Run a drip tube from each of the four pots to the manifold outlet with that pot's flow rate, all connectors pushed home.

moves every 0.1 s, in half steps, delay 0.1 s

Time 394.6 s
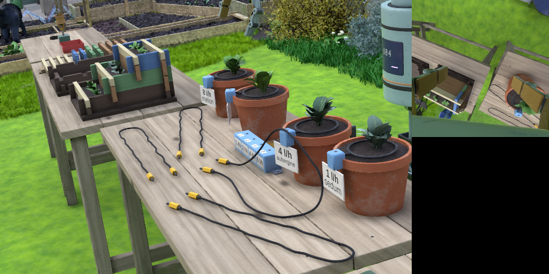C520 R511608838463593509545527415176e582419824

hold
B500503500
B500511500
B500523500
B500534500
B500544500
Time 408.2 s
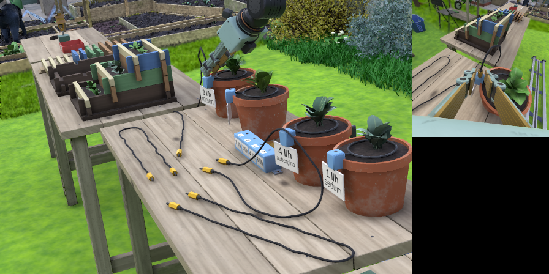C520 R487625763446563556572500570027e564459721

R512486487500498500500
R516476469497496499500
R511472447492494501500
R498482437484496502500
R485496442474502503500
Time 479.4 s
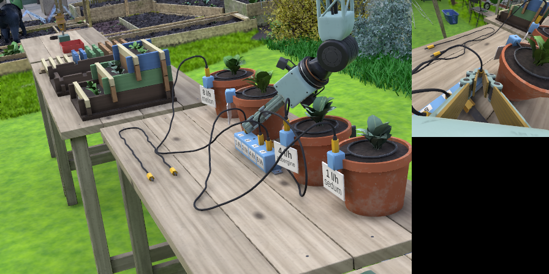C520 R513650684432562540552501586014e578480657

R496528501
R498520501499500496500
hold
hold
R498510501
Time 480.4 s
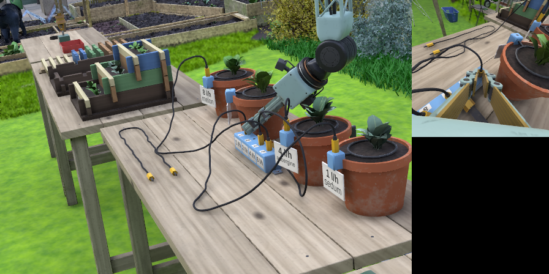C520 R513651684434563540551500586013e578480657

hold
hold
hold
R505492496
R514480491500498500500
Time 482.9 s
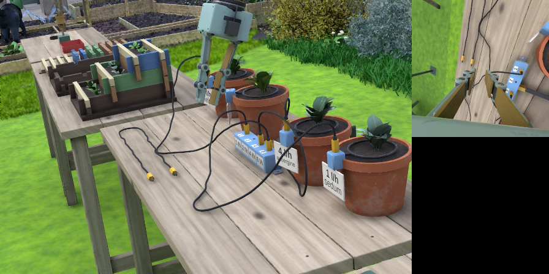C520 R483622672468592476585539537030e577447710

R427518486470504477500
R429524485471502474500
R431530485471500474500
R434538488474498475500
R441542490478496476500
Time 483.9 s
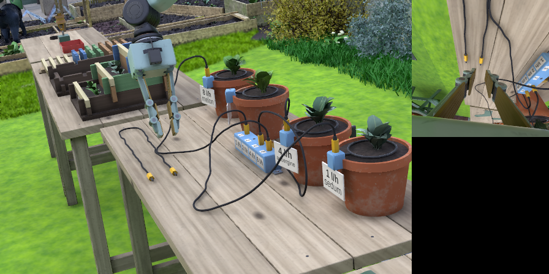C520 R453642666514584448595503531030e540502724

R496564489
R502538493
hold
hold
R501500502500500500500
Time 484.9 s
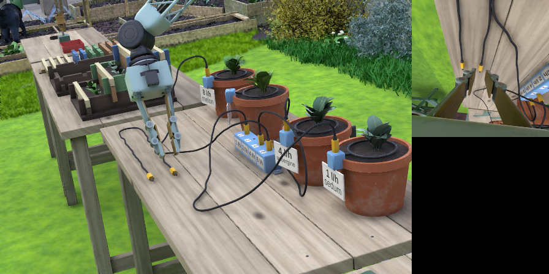C520 R453655664519582446595500532030e535519723

R505540485500502500500
R504536488
R502526493
R499514498
R500508500
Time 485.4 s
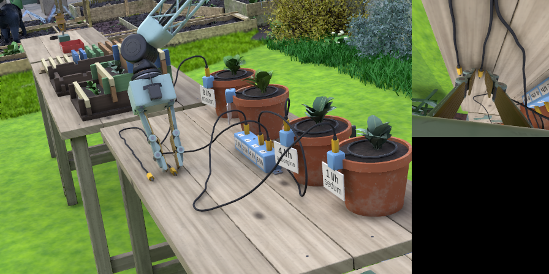C520 R454663661519582446595500532030e533526721

hold
hold
hold
R500502500500500500490
R500502500500500500490
R500502500500500500490
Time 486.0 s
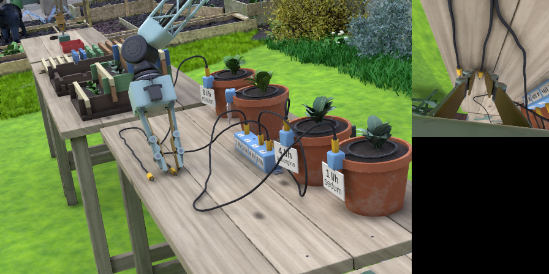C520 R454664661518582446595500532029e533526721

R500500500500500500480
hold
hold
hold
hold
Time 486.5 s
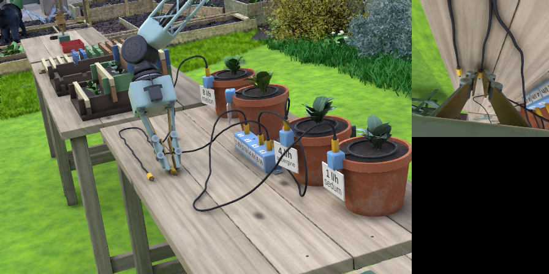C520 R454664661518582446595500532015e533526721

hold
R500482500
R500462500499500503500
R507440508498504507500
R514428514498510511500
R523434522499516515500
R527450526503518520500
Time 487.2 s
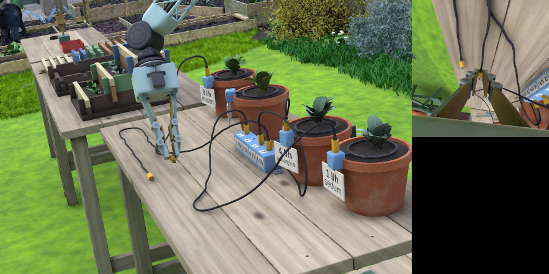C520 R455653662511582443596506527015e537510723

R530464530510518522500
R533464533515518522500
R533466533521516522500
R533470533525514523500
R532472529529512521500
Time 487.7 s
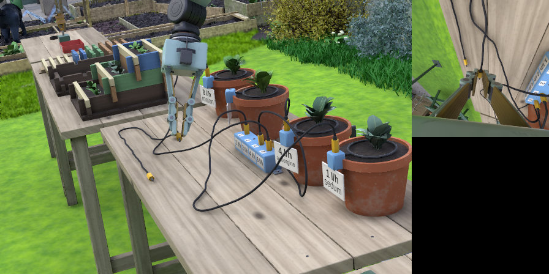C520 R463642671482584450596527511015e551478724

R530474530532510518500
R529474528533508516500
R529476526535508515500
R530478525537508514500
R530480525539506514500
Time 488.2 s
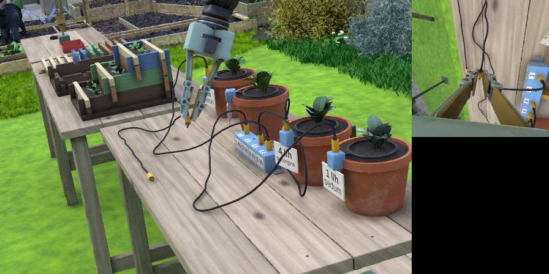C520 R471634680462589475590541511015e565459715

R533482526538506512500
R531484527538506510500
R536488529541506507500
R528480524541506507500
R526480525541508502500
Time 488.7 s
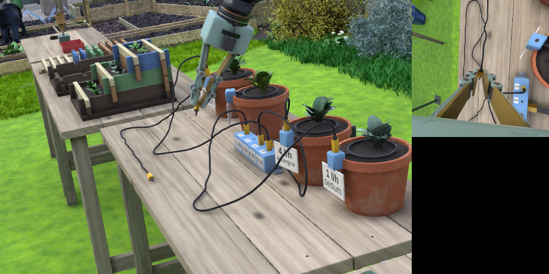C520 R479627688452588506586545522015e575451703

R523480523540508500500
R523478522540508500500
R523478522540510498500
R522478520539512496500
R520480520538512493500
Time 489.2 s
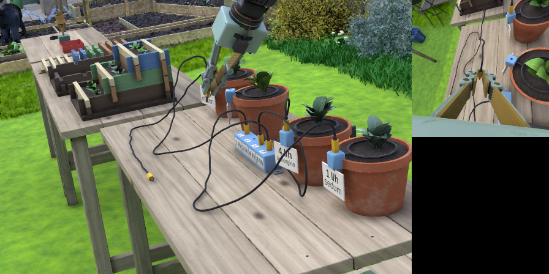C520 R487621696454580539588536531015e580452690

R521482522535514491500
R521480522535516490500
R521480522534518488500
R521482522531520487500
R524490530529520485500
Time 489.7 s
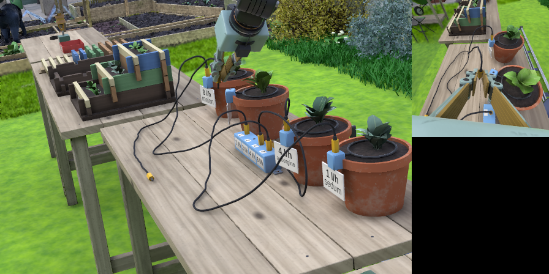C520 R495615703469568567595517528015e578460680

R526502537524518485500
R515520531517514488500
R502534516510508492500
R496530506
hold
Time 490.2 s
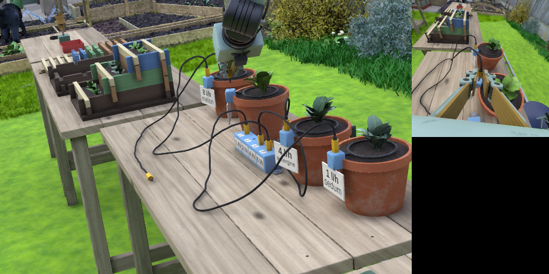C520 R502617711488558581599500515015e571472677

hold
hold
hold
R500502500
hold
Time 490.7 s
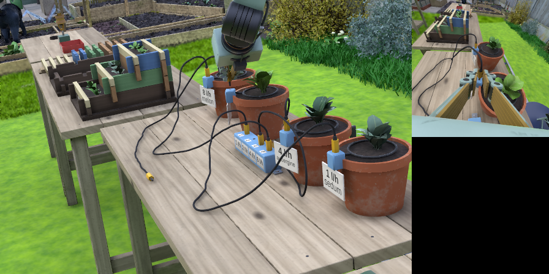C520 R501619712487557581599500516015e570473676

R500502500
hold
hold
hold
hold
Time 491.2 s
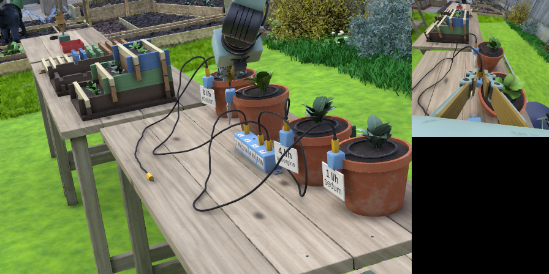C520 R501619712487557581599500516015e570473676

R498506505
R498510511
R498514511
R499512504
R500512500
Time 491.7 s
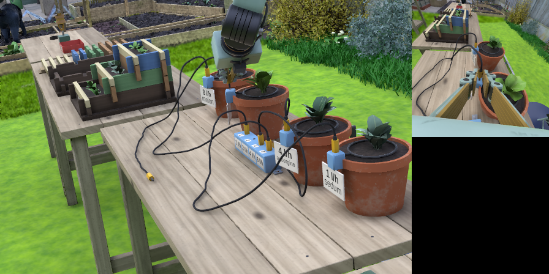C520 R501621713487557581599500516015e569475677

R500512500
R500508500
hold
hold
R500510500
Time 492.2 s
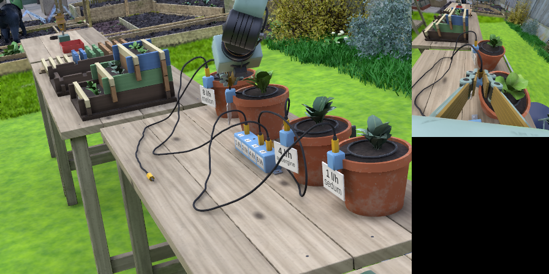C520 R501623713487557581599500516015e568476676

R500516500
R498522501
R498522501
R499526503
R499528503
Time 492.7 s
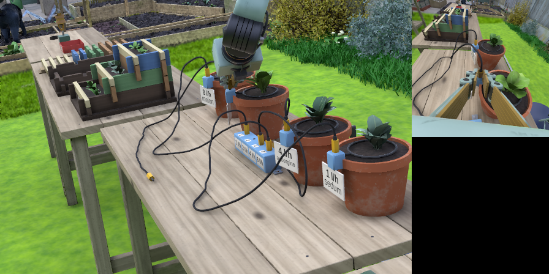C520 R501625713487556582599500515015e567479675

hold
hold
hold
R498508501
R500500500
R500498500
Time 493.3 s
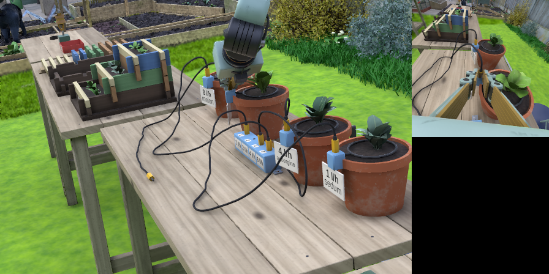C520 R501626714487555582599500516015e567480675

hold
hold
R499500498500500500511
hold
hold
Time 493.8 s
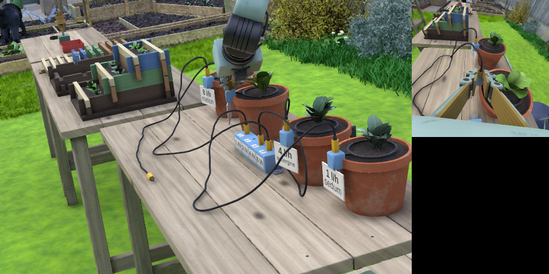C520 R501626714487557581599500516015e567478676

hold
hold
hold
R500494494
R503484480501498502500
R496480461498494505500
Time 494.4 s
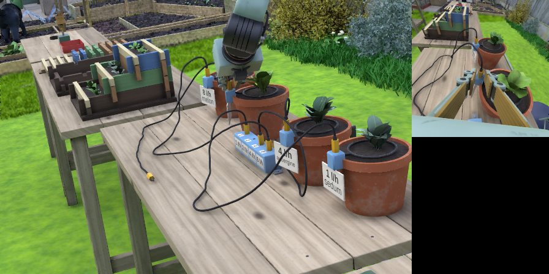C520 R501626713487558581599500516026e567478676

R481482443491490510500
R466490442484486514500
R460500455478484516500
R459510468472482517500
R461512476468484516500
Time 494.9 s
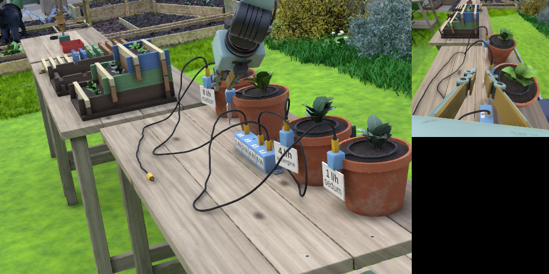C520 R495623700473563573596512525026e573471673

R467508478465484515504
R468510477464486513500
R469510479463488509500
R468512477460490508500
R467510480460492506500
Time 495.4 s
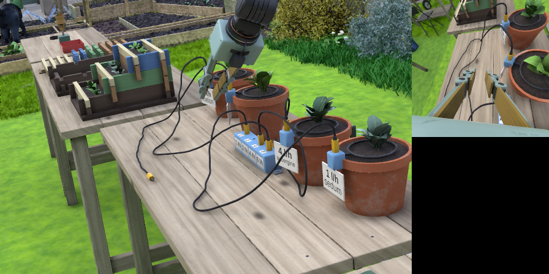C520 R485626694457576548590532530030e576461682

R469512479459492504500
R467510478458492502500
R467510480460494500500
R467512478459494498500
R467512478458494496500
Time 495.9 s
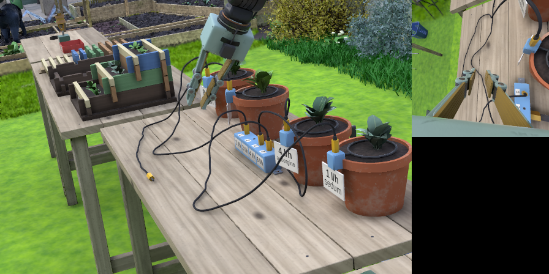C520 R476628688451586518587545521030e574455696

R467510480459494493500
R465510479459494492500
R463508479461494491500
R465506481467494491500
R465506481469494490500
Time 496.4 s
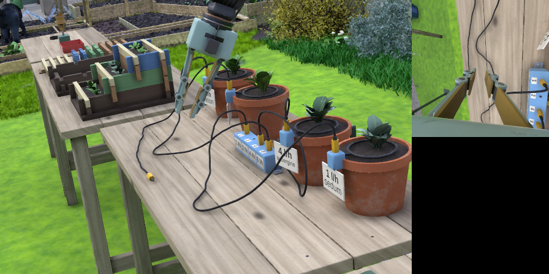C520 R468632682456589486589545508030e567458711

R465508481467492486500
R460510478465490485500
R458512477466488483500
R457514475467488480500
R456514473469484479500
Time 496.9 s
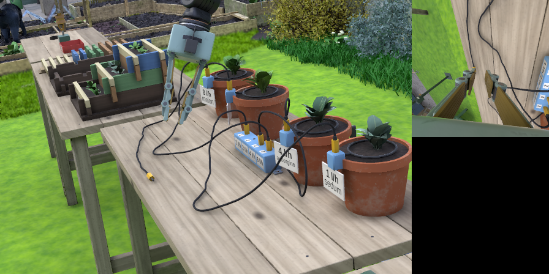C520 R458635675470586459594534503030e556469722

R456514473471482479500
R456518473477480478500
R459518475482480479500
R463518475488480483500
R466518476493482488500
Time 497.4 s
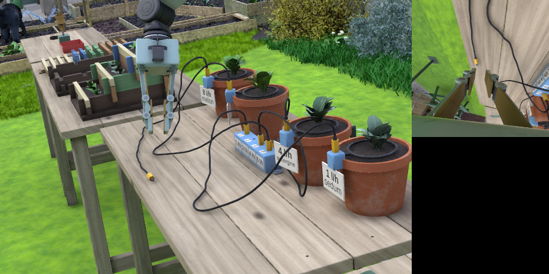C520 R447638668497581441598514514030e541497728

R468516476498482490500
R468522477501484491500
R473532478502486495500
R477540478503488497500
R482542479504492499500
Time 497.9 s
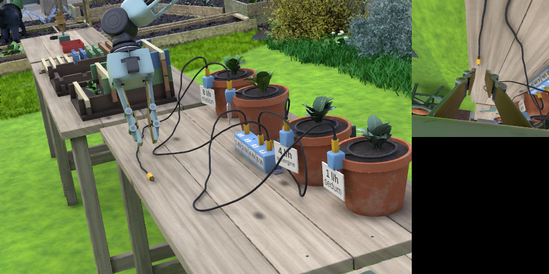C520 R439644663517581444595502531030e532529724

R489546483502496499500
R498540488
R500524494
hold
hold
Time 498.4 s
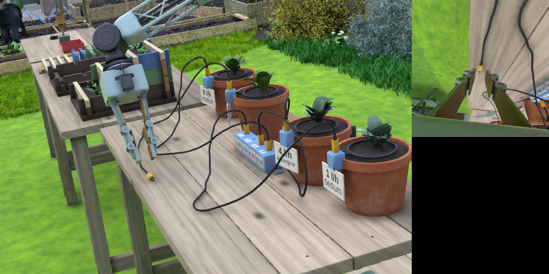C520 R437654659521582447593499536030e531548721

hold
R501512496
R503522490
R503536486
R505540485
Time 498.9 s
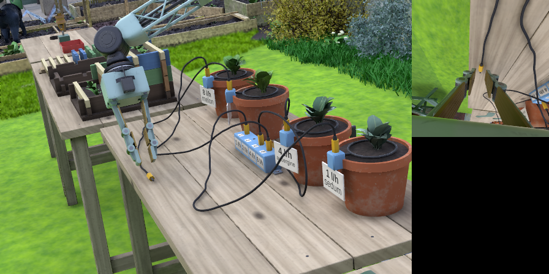C520 R437656658520582446594500535030e531549720

R505536490
R502526495
R499512498
R497508499500500500500
hold
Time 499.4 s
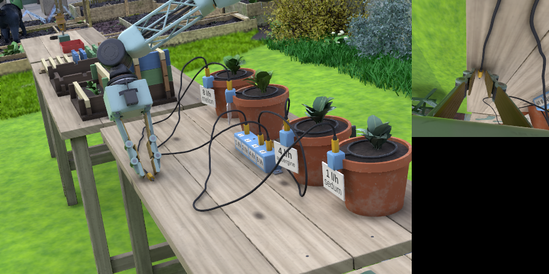C520 R438664656520582446594500535030e531555719

hold
R500502500500500500490
R500502500500500500470
hold
hold
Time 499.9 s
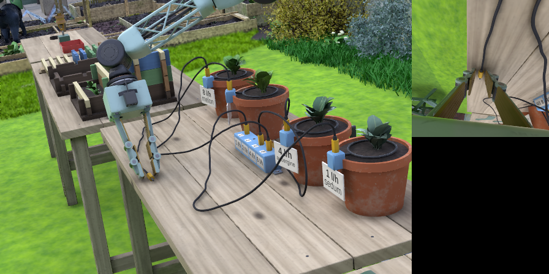C520 R438664656520582446594500535029e531556719

hold
hold
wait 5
R500498500
hold
hold
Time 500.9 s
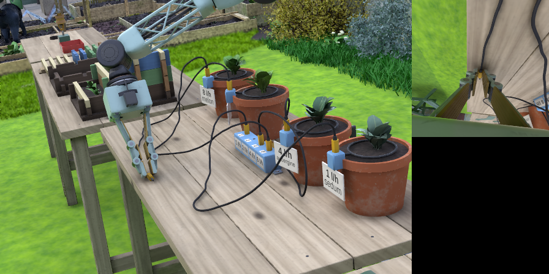C520 R438664656520582446594500535015e531556719

hold
R500482500
R503462501
R508438504503500503500
R511428502504500505500
R518432504510498509500
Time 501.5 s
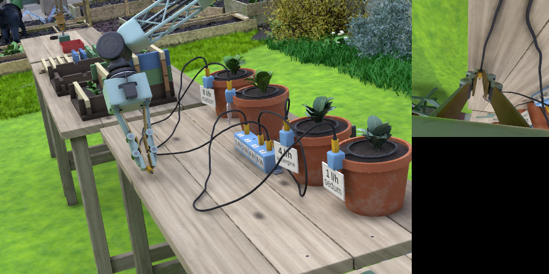C520 R438657656519582446594501535015e531545719

R525448506513496512500
R531458508514496514500
R531460510514496514500
R538464510515494518500
R544466510517492524500
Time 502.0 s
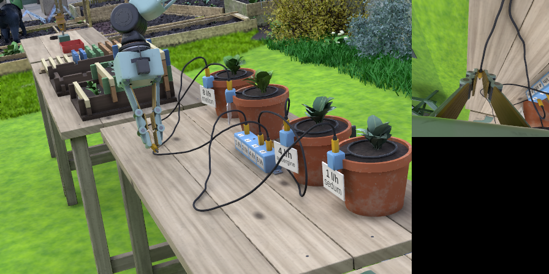C520 R445643658509587452593510537015e538510717

R549468512520490527500
R552468513522488526500
R555472512522486526500
R553474512522484526500
R553476512522482526500
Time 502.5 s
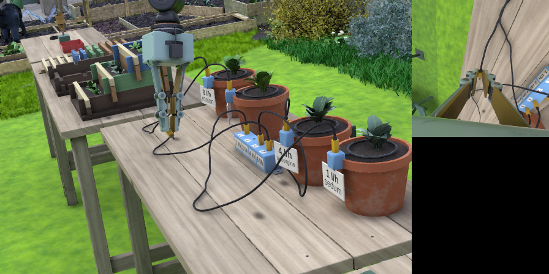C520 R458635661489593466584527547015e553478711

R551480511522482526500
R550480509520482525500
R550480509520482525500
R551484511520482525500
R551486511520480525500
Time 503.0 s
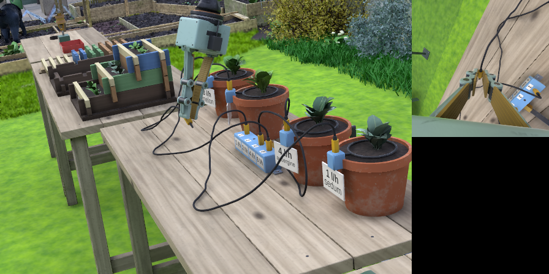C520 R473628665468592478566538566015e569458706

R551488511520480525500
R553490512519478523500
R556494518517478524500
R553492517517478524500
R552492515519480523500
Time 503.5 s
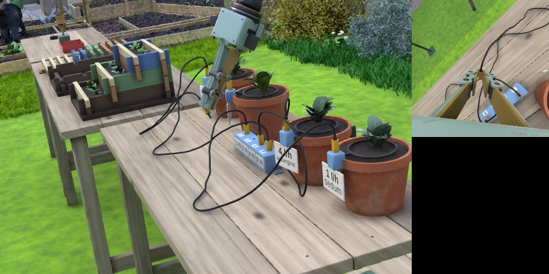C520 R487624668450585485541539583015e580447701

R550492516521480522500
R552492515521478522500
R552494513519478523500
R553498512519478523500
R555500512519478523500
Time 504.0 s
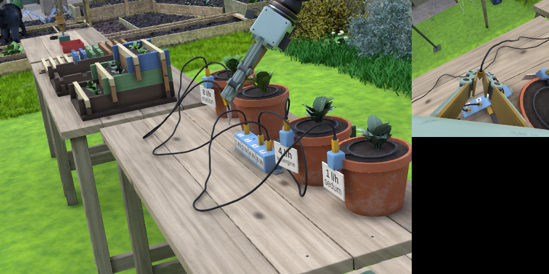C520 R502621672435575487514530594015e585444696

R559506515519478523500
R557514516519476523500
R556528514521476522500
R553546511520476520500
R539564507517480517500
